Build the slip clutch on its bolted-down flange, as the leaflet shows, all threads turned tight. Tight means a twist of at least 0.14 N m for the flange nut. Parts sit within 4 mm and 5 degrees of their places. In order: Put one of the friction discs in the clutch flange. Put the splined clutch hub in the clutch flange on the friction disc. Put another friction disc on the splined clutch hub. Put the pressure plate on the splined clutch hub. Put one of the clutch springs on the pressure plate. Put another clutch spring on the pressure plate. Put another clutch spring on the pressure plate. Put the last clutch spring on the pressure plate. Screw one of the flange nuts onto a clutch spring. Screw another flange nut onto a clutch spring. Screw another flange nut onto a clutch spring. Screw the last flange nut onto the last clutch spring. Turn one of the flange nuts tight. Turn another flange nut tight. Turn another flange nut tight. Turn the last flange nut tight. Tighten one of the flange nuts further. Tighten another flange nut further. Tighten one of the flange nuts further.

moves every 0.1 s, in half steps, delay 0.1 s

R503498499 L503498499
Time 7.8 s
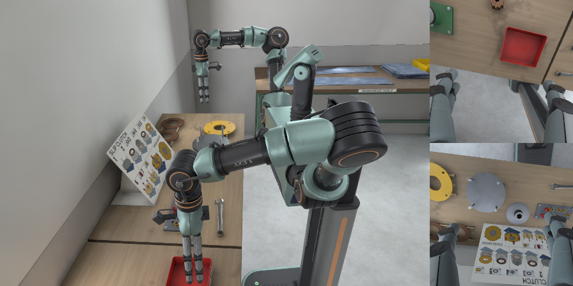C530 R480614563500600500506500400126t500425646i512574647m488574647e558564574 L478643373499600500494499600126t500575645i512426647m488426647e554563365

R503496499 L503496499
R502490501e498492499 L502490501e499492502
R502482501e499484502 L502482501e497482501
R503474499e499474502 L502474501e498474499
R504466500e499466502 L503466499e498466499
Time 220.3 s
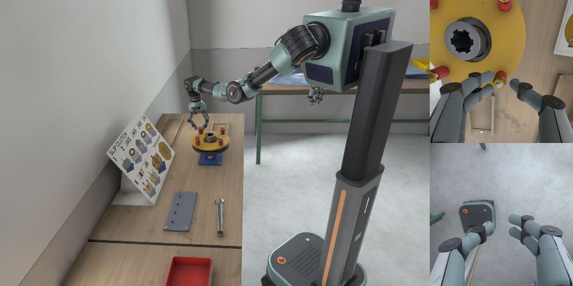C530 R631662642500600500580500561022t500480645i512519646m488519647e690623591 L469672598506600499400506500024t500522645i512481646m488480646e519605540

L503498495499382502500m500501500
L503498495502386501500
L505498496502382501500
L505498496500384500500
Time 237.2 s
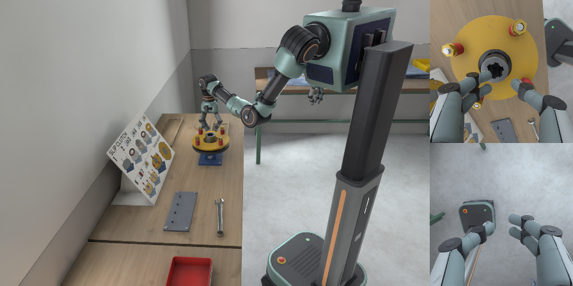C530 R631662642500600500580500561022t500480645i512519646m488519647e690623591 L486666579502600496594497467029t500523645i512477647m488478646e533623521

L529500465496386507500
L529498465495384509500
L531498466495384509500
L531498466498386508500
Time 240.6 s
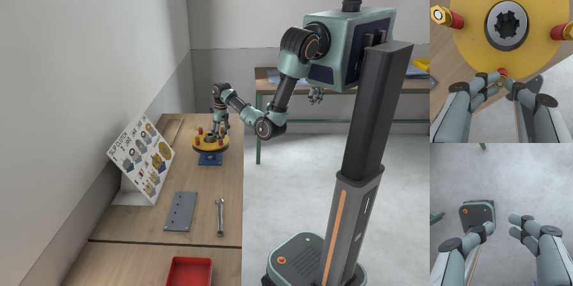C530 R631662642500600500580500561022t500480645i512519646m488519647e690623591 L496671567495600497580506559006t500513645i512490646m488489646e545630506

L504500493501618498500
L502500492501618498500
L502500492499614497500
L502500492499614497500
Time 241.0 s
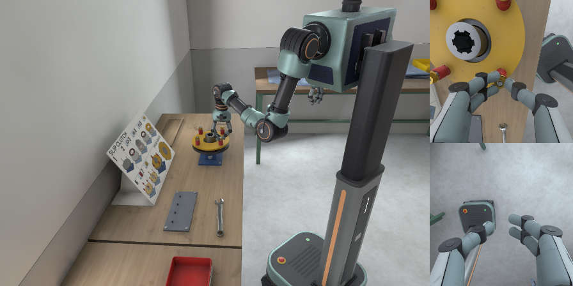C530 R631662642500600500580500561022t500480645i512519646m488519647e690623591 L497671567494600502597506478006t500513645i512490646m488489646e546630502

L499500493499618497500
L499500493498618499500
L499500493500614500500
L498500495499616497500
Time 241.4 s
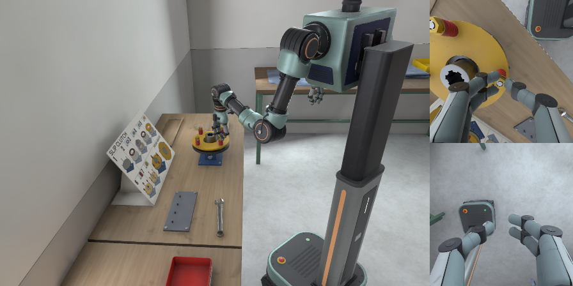C530 R631662642500600500580500561022t500480645i512519646m488519647e690623591 L496671566497600505548506413006t500512645i512490647m488489646e543630499

L498500495499616497500
L498500495498618499500
L498500495500618500500
L499500497500616500500
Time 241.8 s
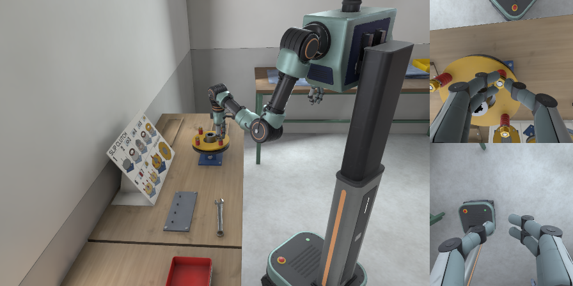C530 R631662642500600500580500561022t500480645i512519646m488519647e690623591 L496671566502600506466506406006t500512645i512490647m488489646e540629499

L499500497498616499500
L499500497498616499500
L499500497500616500500
L501498498500618500500
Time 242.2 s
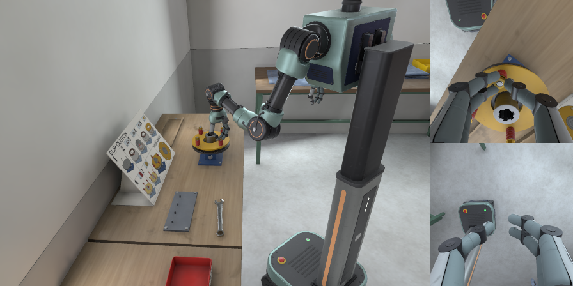C530 R631662642500600500580500561022t500480645i512519646m488519647e690623591 L495671567506600502407506463006t500512645i512490647m488489646e538628502

L501498498500614500500
L501498498500616500500
L502498496500606500500
L502498496500570500500
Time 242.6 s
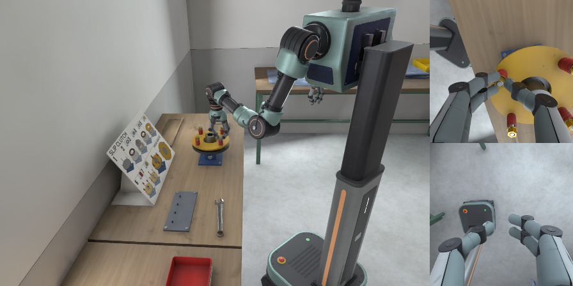C530 R631662642500600500580500561022t500480645i512519646m488519647e690623591 L495672567506600497411506545005t500512645i512490647m488489646e539628506

L500498496500526500500
hold
L501498494500500500500
hold
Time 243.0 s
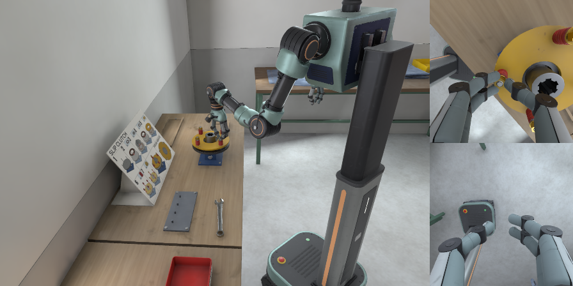C530 R631662642500600500580500561022t500480645i512519646m488519647e690623591 L496672567504600496429506570005t500512645i512490646m488489646e540629507

Lt500487494i500510496m500509496
L500498496500498500500t500496498i500503499m500503499
L500498496500496500500t500501500i500499500m500499500
L500498496500494500500t500502500i500497500m500498500
L500500496500488500500t500503500i500496500m500496500
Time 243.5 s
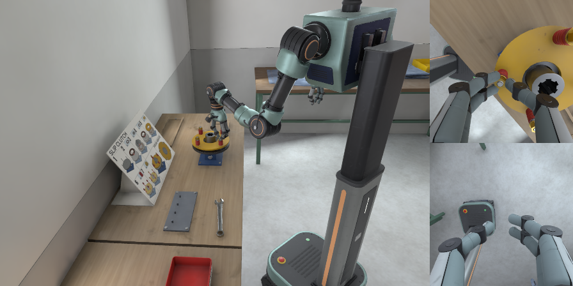C530 R631662642500600500580500561022t500480645i512519646m488519647e690623591 L496671567504600496428506570008t500514645i512490647m488488647e540629507

L500500496500472500500t500503500i500495500m500495500
L500500496500452500500t500506500i500492500m500493500
L500498496500424500500t500506500i500494500
L500498496499400502500t500503500m500497500
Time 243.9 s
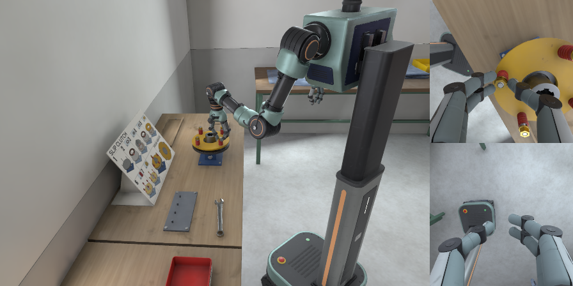C530 R631662642500600500580500561022t500480645i512519646m488519647e690623591 L496672567506600497413507548019t500519645i512483647m488482647e539628506

L500498496499388502500
L500498496499384502500t500499500
L501498494500386500500
L503498495502386501500
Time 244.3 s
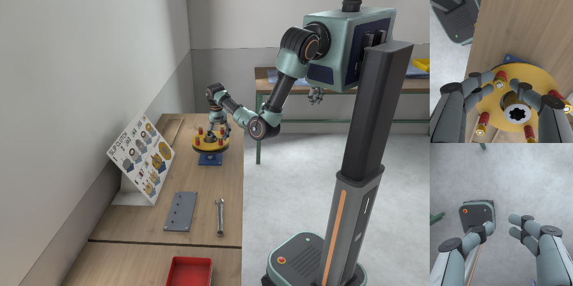C530 R631662642500600500580500561022t500480645i512519646m488519647e690624591 L495672566506600501405506469023t500521645i512481647m488481647e538628503

L503498495499388502500
L504498497499386502500
L505498498499384502500
L505498498500386500500
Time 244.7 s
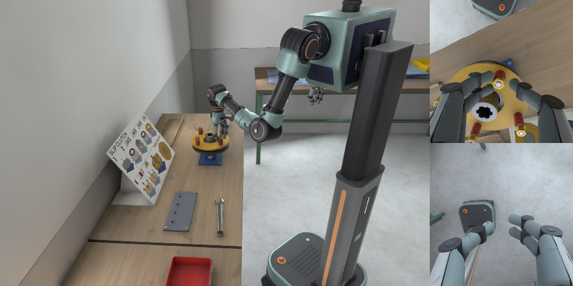C530 R631662642500600500580500561022t500480645i512519646m488519647e690624591 L496672566503600505458506409023t500521645i512481647m488481647e539629499

L505498498500388500500
L503498499499388502500
L503498499499384502500
L504498500501388503500
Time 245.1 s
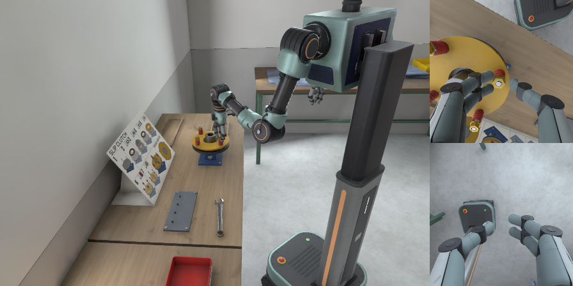C530 R631662642500600500580500561022t500480645i512519646m488519647e690624591 L496671566498600505538505408023t500521645i512481647m488481647e542630499

L504500500501384503500
L504500502500386500500
L502498501500388500500
L499498502499388502500
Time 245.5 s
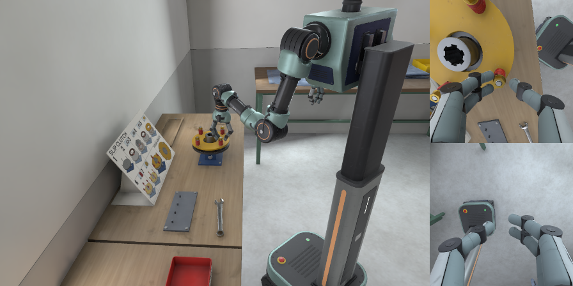C530 R631662642500600500580500561022t500480645i512519646m488519647e690624591 L497672566495600502594505467023t500521645i512481647m488481647e545630502

L501498503499386502500
L499498502499388502500
L500498500499388502500
L500498500502386501500
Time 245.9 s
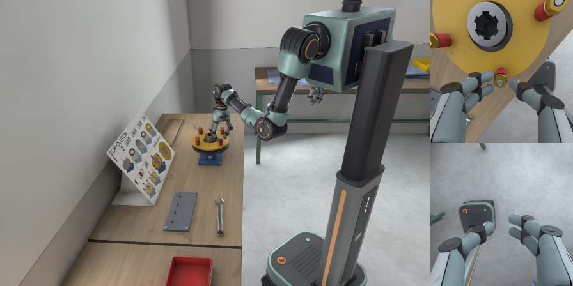C530 R631662642500600500580500561022t500480645i512519646m488519647e690624591 L497672567495600496587506548023t500521645i512481647m488481647e546630506

L497498501502388501500
L496498498499392502500
L499498497499434502500
L499498497500474500500
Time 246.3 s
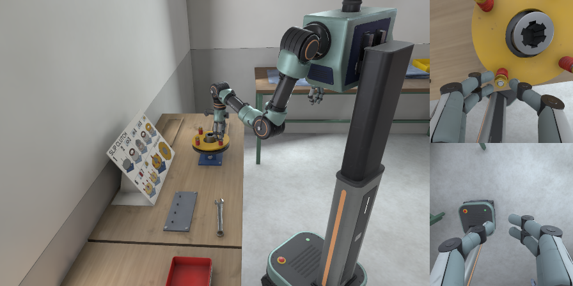C530 R631662642500600500580500561022t500480645i512519646m488519647e690624591 L496671567498600494529506596023t500521645i512481647m488481647e544630508

L501498498
hold
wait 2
L501500498t500495500i500505500m500505500
L498502499
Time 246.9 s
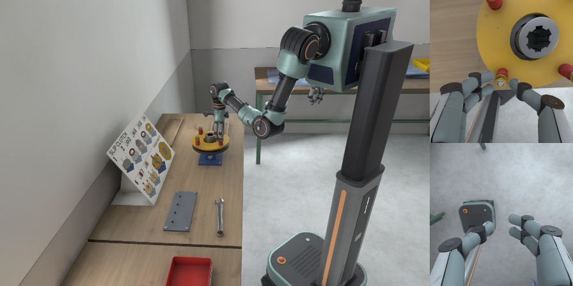C530 R631662642500600500580500561022t500480645i512519646m488519647e690624591 L496671567499600494525506597023t500521645i512481647m488481647e543629508

Lt500495500i500505500m500505500
Lt500495500i500505500m500505500
L502498496500506500500t500501500i500505500m500505500
L502498496500512500500t500501500i500505500m500501500
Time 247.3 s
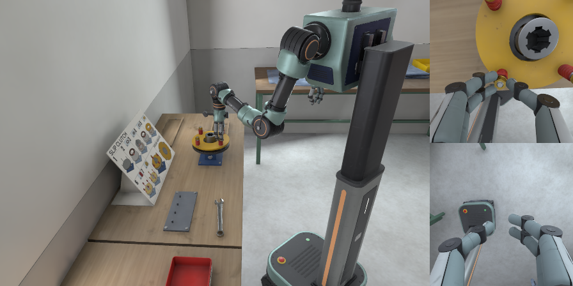C530 R631662642500600500580500561022t500480645i512519646m488519647e690624591 L496672568499600494525506597012t500515646i512487647m488486647e543629508

L502500496500516500500i500506500
L501500498500522500500t500495499i500502499m500503499
L503500499500540500500t500488496i500506497m500509497
L503500499500560500500t500492497i500503498m500506498
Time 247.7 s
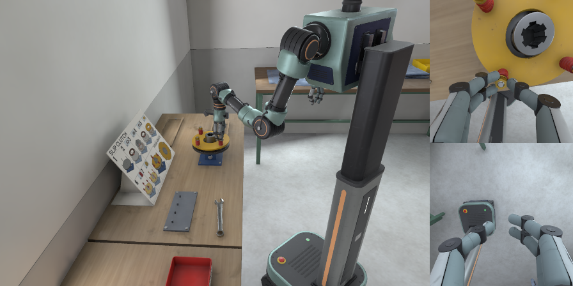C530 R631662642500600500580500561022t500480645i512519646m488519647e690623591 L496672567498600494539506592011t500516646i512489647m488488647e544629508

L504500497501584498500i500504498
L503500495501604498500t500496498i500503499
L503500495501614498500
L503500495501618498500t500495498
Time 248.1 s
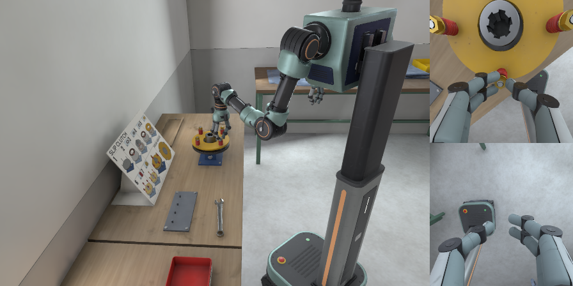C530 R631662642500600500580500561022t500480645i512519646m488519647e690624591 L496672567495600497587506548008t500514645i512490646m488488647e545630506

L501500494501620498500t500494498
L501500494501622498500i500504499m500506498
L501500494501620498500t500493497i500505498
L499500493500622500500t500492497i500506498m500507497
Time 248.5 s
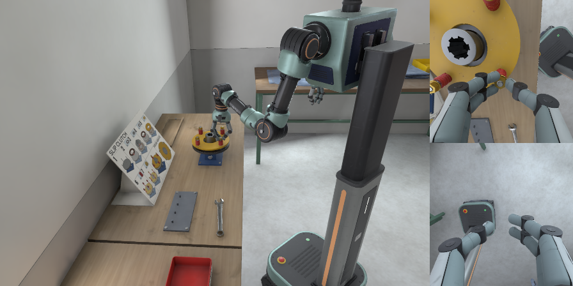C530 R631662642500600500580500561022t500480645i512519646m488519647e690624591 L497672567495600502593506464008t500514645i512490646m488488647e545630502

L499500493500622500500
L498500495498620499500t500491496i500507497m500509496
L498500495499618497500
L498500495499616497500t500489496i500508497m500510497
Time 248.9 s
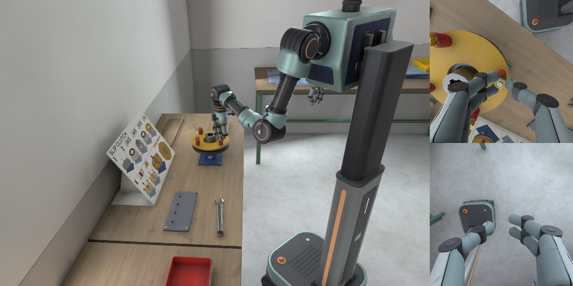C530 R631662642500600500580500561022t500480645i512519646m488519647e690624591 L496672566498600505531506405007t500513645i512490646m488489646e543630499

L497500496500616500500
L497500496500616500500t500488495i500510496m500511496
L497500496500614500500t500487494i500511496m500512495
L497500496500614500500
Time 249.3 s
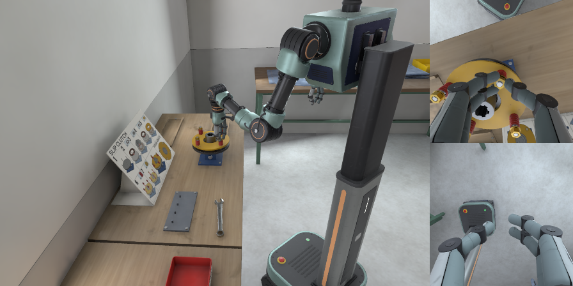C530 R631662642500600500580500561022t500480645i512519646m488519647e690623591 L496672566503600505450506414006t500513645i512489646m488489647e540629499

L498500499500616500500t500485493i500513495m500513495
L498500499498616499500
L498500499498614499500t500484492i500513494m500514494
L501500498500614500500
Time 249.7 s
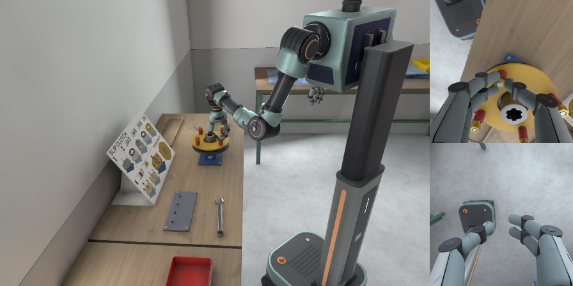C530 R631662642500600500580500561022t500480645i512519646m488519647e690623591 L495672567506600501402507480005t500512645i512490646m488490646e538628502

L501500498500616500500
L501500498500614500500
L501500498500596500500
L501500498500556500500
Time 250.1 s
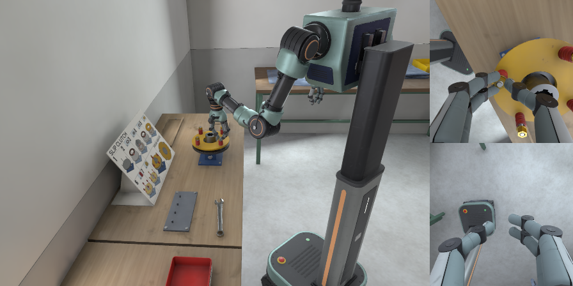C530 R631662642500600500580500561022t500480645i512519646m488519647e690623591 L495672567505600496419507559005t500512645i512490646m488490646e539628506

L500500496
hold
hold
hold
hold
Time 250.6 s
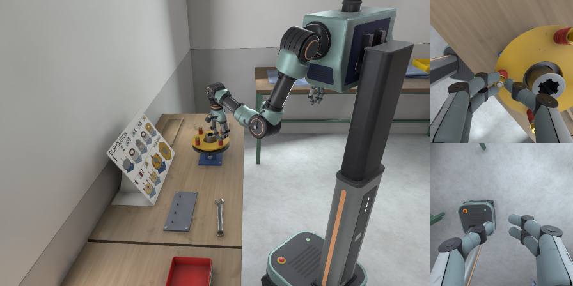C530 R632662642500600500580500561022t500480645i512519646m488519647e690623591 L496672567505600495429507571005t500512645i512490646m488490646e540628507

hold
hold
hold
hold
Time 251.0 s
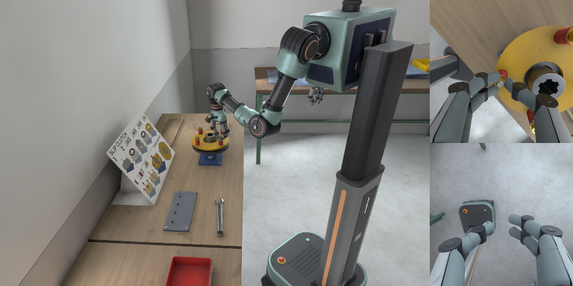C530 R632662642500600500580500561022t500480645i512519646m488519647e690623591 L496672567505600495429507571005t500512645i512490646m488490646e540628507

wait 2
Lt500486493i500511495m500511495
L500500496502496501500t500494497i500503498m500503498
L500500496502492501500t500504500i500494500m500494500
L500500496500488500500t500507501i500491501m500491501
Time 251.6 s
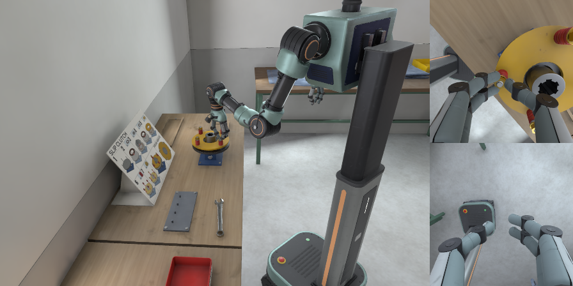C530 R631662642500600500580500561022t500480645i512519646m488519647e690623591 L496672567505600496429507570006t500513645i512490646m488490646e540628507

L498498495499472502500t500508501i500489501m500490501
L497498496499452502500t500507501i500493501m500492500
L499498497499422502500t500503500i500497500m500497500
L500498496500398500500t500500501m500501500
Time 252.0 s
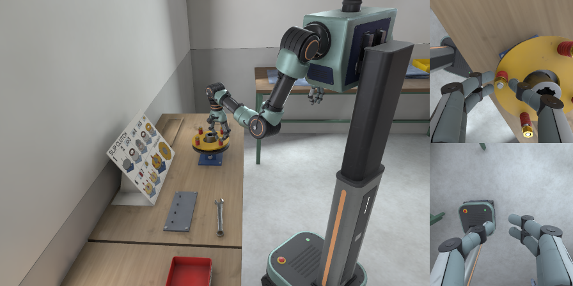C530 R631662642500600500580500561022t500480645i512519646m488519647e690623591 L495672567505600496416506554023t500521645i512481647m488480647e539628506

L500498496502388501500t500499500i500501500m500501500
L501498494501382503500t500499500m500501500
L503498495499384502500
L505498496500382500500
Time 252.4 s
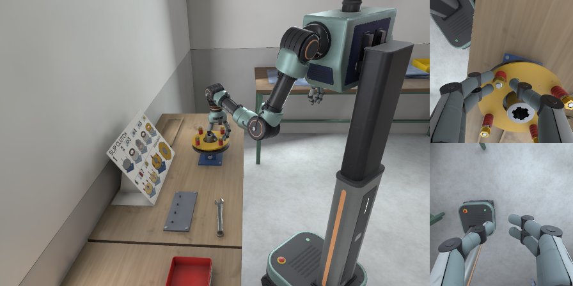C530 R631662642500600500580500561022t500480645i512519646m488519647e690624591 L495672566506600501402506479023t500521646i512480647m488480647e538628502

L504498497500382500500
L504498497499382502500
L504500497499382502500
L504500497500384500500
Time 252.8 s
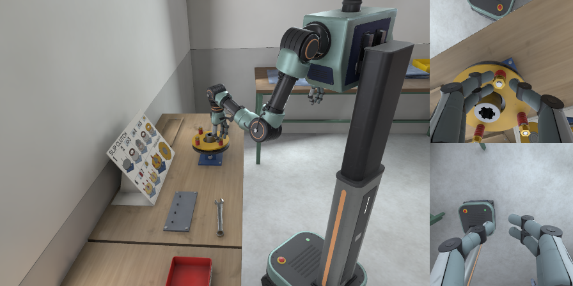C530 R631662642500600500580500561022t500480645i512519646m488519647e690624591 L496672566503600505453506412023t500521646i512481647m488480647e540629500

L505498498500382500500
L505498498499384502500
L504498500499386502500
L502498501501384503500
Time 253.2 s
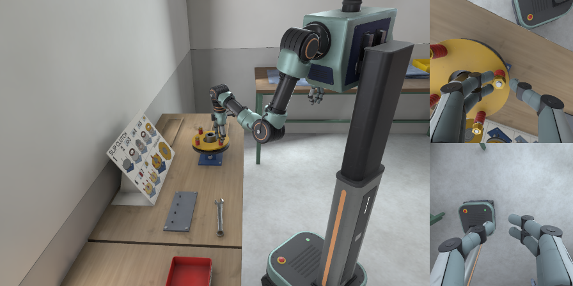C530 R631662642500600500580500561022t500480645i512519646m488519647e690624591 L496672566498600505534505406023t500521646i512481647m488480647e543630499

L502498501501384503500
L504498502500382500500
L502498501500382500500
L502498501499382502500
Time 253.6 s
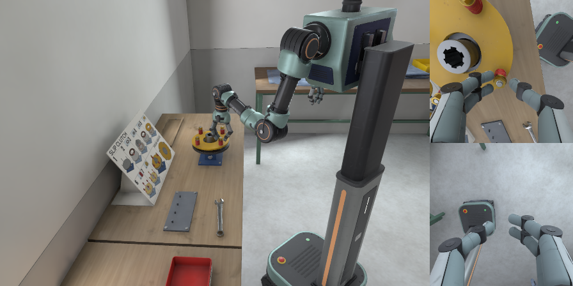C530 R631662642500600500580500561022t500480645i512519646m488519647e690624591 L497672567495600502593506464023t500521646i512481647m488480647e545630502

L499498502499386502500
L499498502499382502500
L500500500499382502500
L497498501502384501500
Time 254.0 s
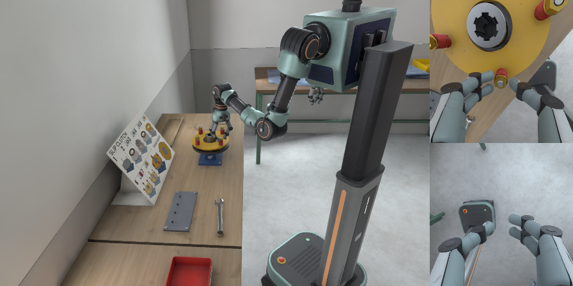C530 R631662642500600500580500561022t500480645i512519646m488519647e690624591 L496672567495600496588506547023t500521646i512481647m488480647e546630506

L497498501502384501500
L496498498499390502500
L499498497499432502500
L501498498500474500500
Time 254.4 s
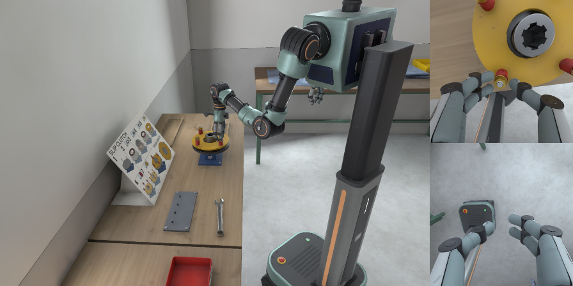C530 R631662642500600500580500561022t500480645i512519646m488519647e690624591 L496672567499600494524506597023t500521646i512481647m488480647e543629508

hold
hold
L499498497t500495500i500504500m500504500
Li500505500m500505500
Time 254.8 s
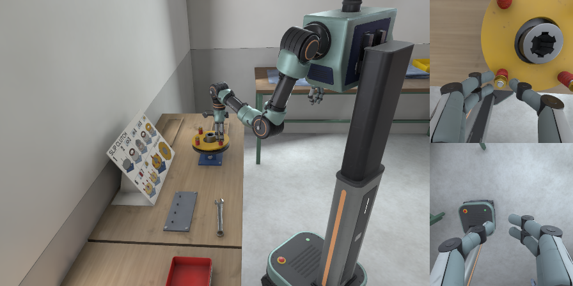C530 R631662642500600500580500561022t500480645i512519646m488519647e690624591 L496672567500600494513506599023t500521646i512481647m488480647e543629508

Lt500495500i500505500m500505500
L501500498500502500500t500495500i500505500m500505500
L501500498500506500500t500500499i500505500m500505500
L502498496500510500500i500505500m500502500
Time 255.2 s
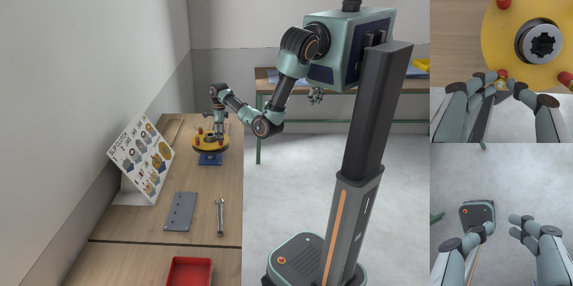C530 R631662642500600500580500561022t500480645i512519646m488519647e690623591 L496672568500600494514506599012t500515646i512487647m488486647e543629508

L502498496500516500500t500501500i500506500m500500499
L501500498500522500500i500501499m500502499
L501500498500540500500t500493498i500505498m500506498
L504500497500560500500t500486494i500509495m500512496
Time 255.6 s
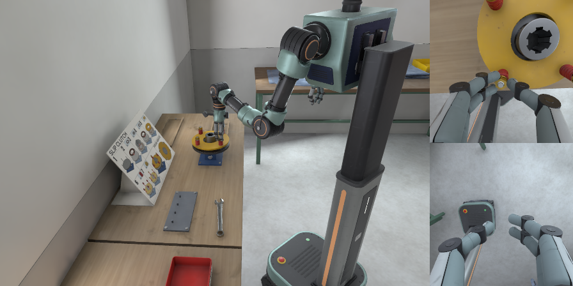C530 R631662642500600500580500561022t500480645i512519646m488519647e690623591 L496672567499600494528507596012t500517646i512490647m488487647e543629508

L504500497501584498500t500484493i500511495m500512495
L504500497501602498500t500488495i500508496m500509496
L503498495501610498500i500508497m500509497
L503498495501614498500
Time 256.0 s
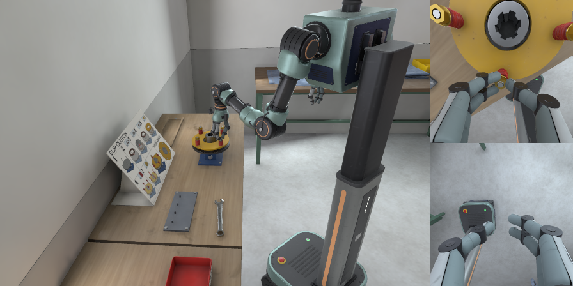C530 R631662642500600500580500561022t500480645i512519646m488519647e690624591 L496672567495600496580506559007t500514645i512491646m488489646e545630507

L503500495501612498500t500487494i500509496m500510496
L502500492501614498500t500489496i500508497m500509497
L502500492500614500500t500487495i500509497m500510496
L501500494498612499500t500486494i500511496m500511496
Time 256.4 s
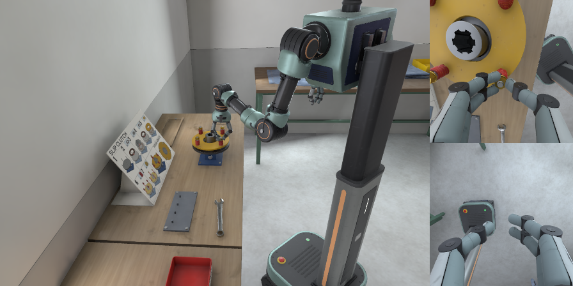C530 R631662642500600500580500561022t500480645i512519646m488519647e690623591 L496672567494600501598506480007t500514645i512491646m488489646e546630503

L499500493499614497500t500484493i500513495m500513495
L499500493499612497500
L499500493500612500500t500484492
L496500494500614500500i500514494
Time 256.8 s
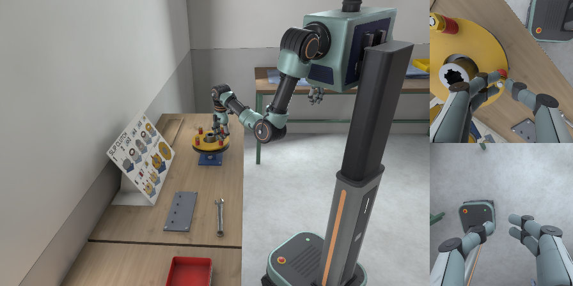C530 R631662642500600500580500561022t500480645i512519646m488519647e690623591 L496672566497600505552506415005t500513645i512491646m488490646e544630500

L496500494499614497500
L496500495498614499500
L496500495498614499500
L497500496498612499500
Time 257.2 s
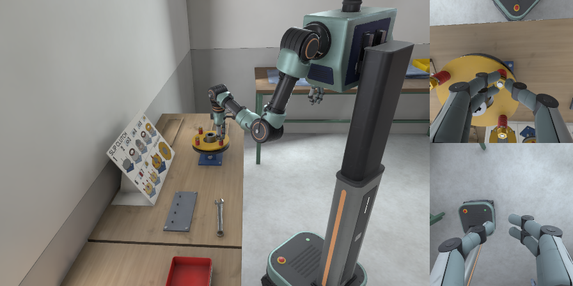C530 R632662642500600500580500561022t500480645i512519646m488519647e690623591 L496672566502600506471506404005t500513644i512490646m488490646e541629499

L497500496498612499500
L496500498500612500500
L496500498500614500500
L498500499500614500500
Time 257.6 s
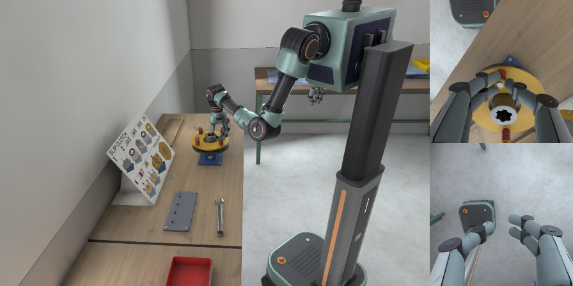C530 R631662642500600500580500561022t500480645i512519646m488519647e690623591 L496672567506600503410507456005t500513644i512490646m488490646e538628501

L498500499500614500500
L498500499500614500500
L501500498500612500500
L501500498500606500500
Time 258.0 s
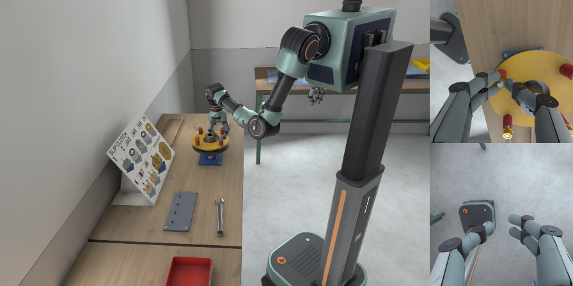C530 R632662642500600500580500561022t500480645i512519646m488519647e690624591 L495672567506600498407507536005t500513644i512490646m488490646e538628505

L499500497500568500500
L499500497499524502500
hold
hold
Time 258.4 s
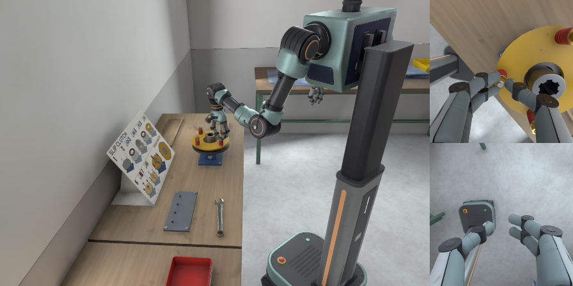C530 R632662642500600500580500561022t500480645i512519646m488519647e690624591 L496672567505600495429507570005t500513645i512491646m488491646e540628507

Lt500488495i500511496m500509497
L497500496502498501500t500496499i500504499m500503499
L497500496502494501500t500501500i500499500m500499500
L497500496499488502500t500502500i500498500m500498500
L498500495499472502500t500503500i500496500m500496500
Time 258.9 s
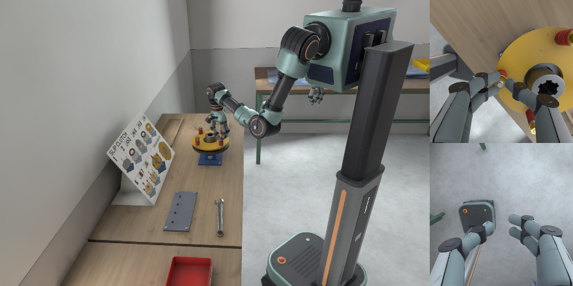C530 R632662642500600500580500561022t500480645i512519646m488519647e690624591 L496672567505600496427507568007t500515645i512490646m488490646e540628507

L498500495499452502500t500504500i500495500m500495500
L498500495499424502500t500506500i500491500m500491500
L498500495502400501500m500491500
L498500495502390501500t500501500i500495500m500491500
